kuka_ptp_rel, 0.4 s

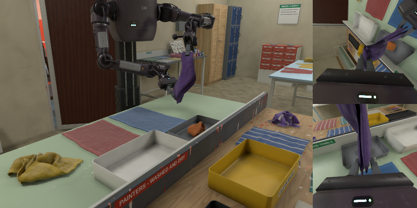R joints 15 7 -79 84 60 -44 -160, 473 65 185, 83 7 -55, 8 -100 1, 32. L joints 63 66 -72 125 -39 -21 173, 517 103 411, 58 -51 -63, -38 52 -77, 6. Torso joints 945. Base. Camera 1564 -671 562, -83 46 -31, 49 87 0

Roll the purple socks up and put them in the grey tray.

R: PTP_REL {A1 -0.02, A2 0.02, A3 0.01, A4 0.15, A5 0.02, A6 -0.13, A7 -0.05}
R: GRIP(25.8)
L: GRIP(5.0)
